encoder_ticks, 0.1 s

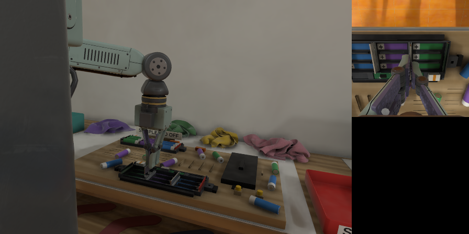R joints -61 109 87 120 73 84 -53, 636 -5 72, 0 1 -100, 9 100 1, 1. Torso joints 617. Base. Camera 66 -214 316, 95 25 -20, 26 -96 5
1350,3283,3037,3418,2874,3000,1442,1,617,0,0,2048

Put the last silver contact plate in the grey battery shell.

1351,3281,3039,3417,2874,2999,1441,0,617,0,0,2048
